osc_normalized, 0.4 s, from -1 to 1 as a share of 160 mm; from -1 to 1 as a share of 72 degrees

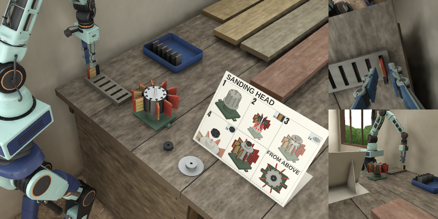R 472 28 108, -1 2 -100, 25 97 1, 26. Base. Camera -578 -928 1105, 65 35 -68, 50 -87 3

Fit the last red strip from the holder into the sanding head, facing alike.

[0.010, -0.015, -0.198, 0.000, 0.000, 0.000, 1.00, 0.000, 0.000, 0.000]
